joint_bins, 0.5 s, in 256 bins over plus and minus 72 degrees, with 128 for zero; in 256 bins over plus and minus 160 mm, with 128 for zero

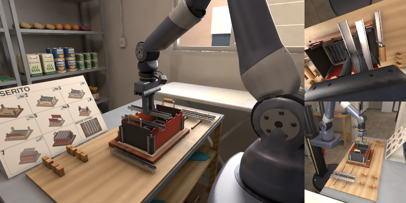R joints 10 32 90 0 57 -11, 493 -79 165, 1 0 -100, -1 100 0, 22. Torso joints 535. Base. Camera 77 462 427, 56 -77 -31, -81 -59 -1

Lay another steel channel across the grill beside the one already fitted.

128 131 129 129 123 128 0 128 128 128 128
